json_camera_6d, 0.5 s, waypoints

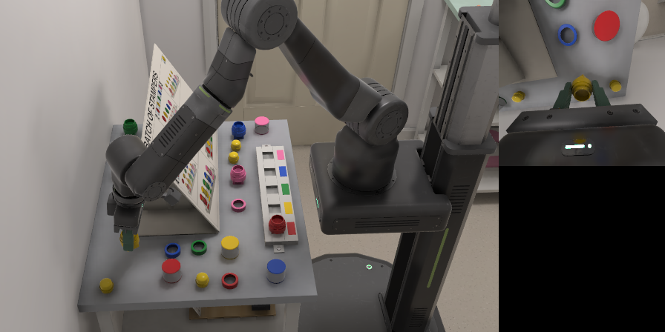R -255 153 1257, -13 74 66, -2 66 -75, 38. Base. Camera 1013, 0 -75 -66
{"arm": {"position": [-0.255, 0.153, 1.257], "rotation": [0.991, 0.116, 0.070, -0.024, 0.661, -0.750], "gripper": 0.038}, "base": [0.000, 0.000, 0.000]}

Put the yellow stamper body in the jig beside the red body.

{"arm": {"position": [-0.151, 0.158, 1.226], "rotation": [0.590, -0.444, 0.674, 0.805, 0.392, -0.446], "gripper": 0.033}, "base": [0.000, 0.000, 0.000]}
